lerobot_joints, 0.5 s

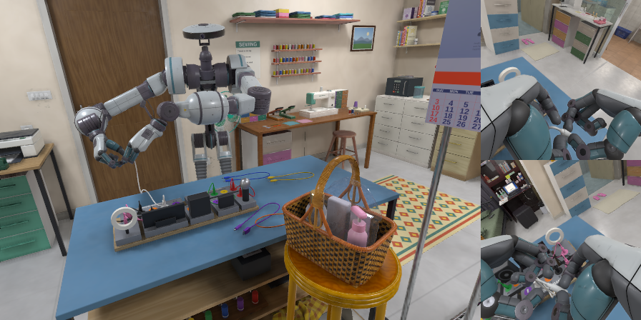R joints 25 68 -9 105 87 -46 53, 676 -404 194, 12 79 -60, 92 -32 -23, 0, tips 24 44 134, 27 69 135, 9 56 79. L joints 95 4 -85 80 69 -48 77, 684 -387 214, -35 -56 -75, -93 32 20, 9, tips 24 -37 133, 26 -79 135, 9 -54 93. Torso joints 519. Base. Camera 1792 -115 576, -92 16 -35, 19 98 -4
{"right_j1.pos": 25.3, "right_j2.pos": 67.6, "right_j3.pos": -8.8, "right_j4.pos": 104.8, "right_j5.pos": 87.0, "right_j6.pos": -46.2, "right_j7.pos": 53.1, "right_grip.pos": 0, "right_thumb_x.pos": 24.5, "right_thumb_y.pos": 44.5, "right_thumb_z.pos": 133.6, "right_index_x.pos": 27.3, "right_index_y.pos": 68.9, "right_index_z.pos": 135.4, "right_middle_x.pos": 8.7, "right_middle_y.pos": 55.9, "right_middle_z.pos": 78.7, "left_j1.pos": 94.6, "left_j2.pos": 3.8, "left_j3.pos": -85.1, "left_j4.pos": 79.7, "left_j5.pos": 68.9, "left_j6.pos": -48.1, "left_j7.pos": 76.9, "left_grip.pos": 8, "left_thumb_x.pos": 24.0, "left_thumb_y.pos": -37.0, "left_thumb_z.pos": 133.4, "left_index_x.pos": 26.2, "left_index_y.pos": -78.9, "left_index_z.pos": 135.3, "left_middle_x.pos": 8.8, "left_middle_y.pos": -53.9, "left_middle_z.pos": 93.0, "t1.pos": 518.7, "forward.pos": 0.0, "left.pos": 0.0, "turn_left.pos": 0.0}

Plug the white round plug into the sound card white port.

{"right_j1.pos": 25.3, "right_j2.pos": 67.6, "right_j3.pos": -8.8, "right_j4.pos": 104.8, "right_j5.pos": 87.0, "right_j6.pos": -46.2, "right_j7.pos": 53.1, "right_grip.pos": 0, "right_thumb_x.pos": 25.4, "right_thumb_y.pos": 50.1, "right_thumb_z.pos": 131.5, "right_index_x.pos": 28.3, "right_index_y.pos": 62.2, "right_index_z.pos": 131.2, "right_middle_x.pos": 8.8, "right_middle_y.pos": 56.0, "right_middle_z.pos": 78.6, "left_j1.pos": 94.4, "left_j2.pos": 3.6, "left_j3.pos": -85.2, "left_j4.pos": 79.8, "left_j5.pos": 68.5, "left_j6.pos": -48.1, "left_j7.pos": 77.3, "left_grip.pos": 8, "left_thumb_x.pos": 24.6, "left_thumb_y.pos": -37.5, "left_thumb_z.pos": 133.7, "left_index_x.pos": 26.5, "left_index_y.pos": -78.9, "left_index_z.pos": 135.8, "left_middle_x.pos": 7.8, "left_middle_y.pos": -54.9, "left_middle_z.pos": 93.0, "t1.pos": 518.7, "forward.pos": 0.0, "left.pos": 0.0, "turn_left.pos": 0.0}
